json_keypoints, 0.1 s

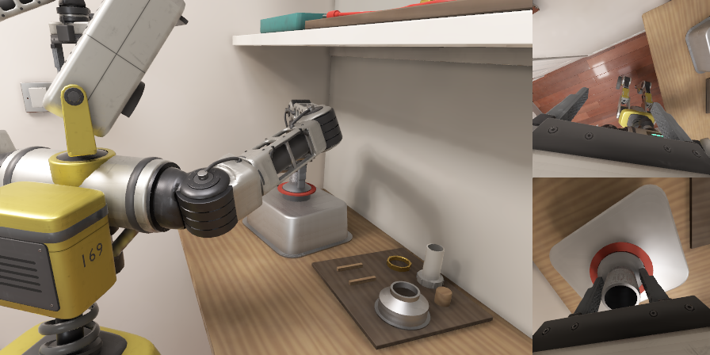R 579 -271 1011, 1 0 -100, -87 -49 -1, 61. L 333 228 1318, 0 0 -100, 0 -100 0, 110. Base. Camera -468 -459 1388, 91 25 -33, 26 -96 1
{"right": {"points": [578.5, -271.9, 1131.4, 614.4, -251.4, 1011.7, 543.8, -291.3, 1011.2]}, "left": {"points": [333.0, 228.3, 1437.7, 333.3, 163.3, 1317.7, 333.1, 293.3, 1317.6]}, "base": [0.0, 0.0, 0.000]}

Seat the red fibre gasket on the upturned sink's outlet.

{"right": {"points": [578.4, -271.8, 1131.7, 627.9, -243.7, 1012.1, 530.3, -298.8, 1011.3]}, "base": [0.0, 0.1, 0.000]}
